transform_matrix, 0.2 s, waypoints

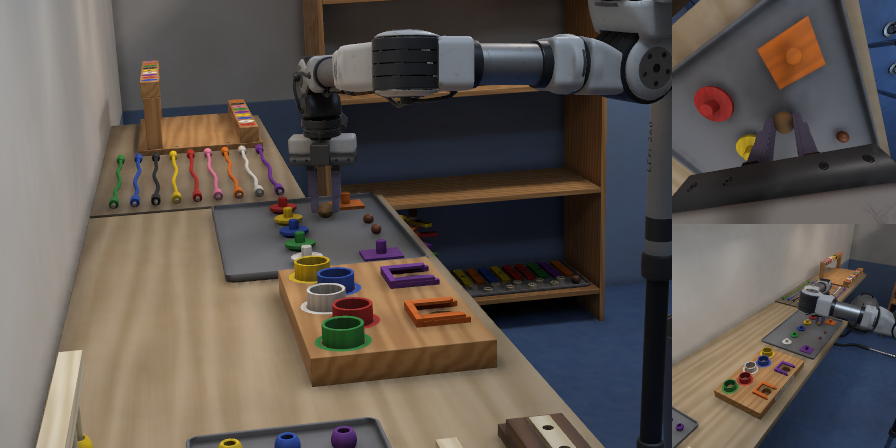R 668 -286 27, 1 1 -100, -96 27 -1, 25. Base. Camera 920 1574 481, -14 -96 -25, -99 15 -5
matrix: -0.271 -0.963 0.008 0.668 -0.963 0.271 0.007 -0.286 -0.009 -0.006 -1.000 0.027; gripper: 0.025
base: 0.000 0.000 0.000

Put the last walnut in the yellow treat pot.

matrix: -0.263 -0.965 0.008 0.669 -0.965 0.263 0.007 -0.285 -0.009 -0.006 -1.000 0.040; gripper: 0.019
